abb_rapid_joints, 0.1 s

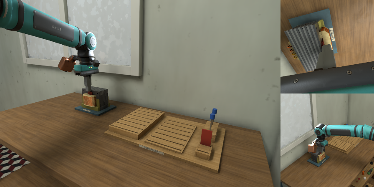R joints 13 12 89 0 78 -80, 759 -166 122, 0 0 -100, -92 40 0, 0. Camera -12 -509 324, 96 10 -27, 11 -99 1
MoveAbsJ [13.3,11.9,89.4,-0.1,78.5,-79.9], vmax, fine, tool0;
g_MoveTo 0.0;

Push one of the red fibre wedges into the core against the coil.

MoveAbsJ [15.7,10.9,88.8,-0.1,80.0,-82.2], vmax, fine, tool0;
g_MoveTo 0.4;
